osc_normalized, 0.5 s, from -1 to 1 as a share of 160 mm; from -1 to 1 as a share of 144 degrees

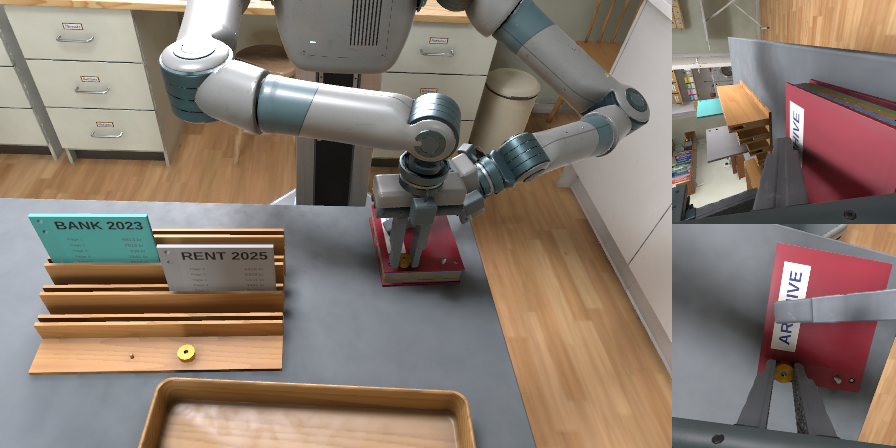R 613 100 855, 0 0 -100, -10 100 0, 22. L 540 86 854, 29 -87 -41, -16 38 -91, 0. Base. Camera 1159 -49 1479, -71 4 -71, 1 100 5

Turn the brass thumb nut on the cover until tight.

[0.001, 0.003, 0.002, 0.000, 0.000, -0.427, 0.80, 0.000, 0.000, 0.000, 0.000, 0.000, 0.000, 1.00, 0.000, 0.000, 0.000]
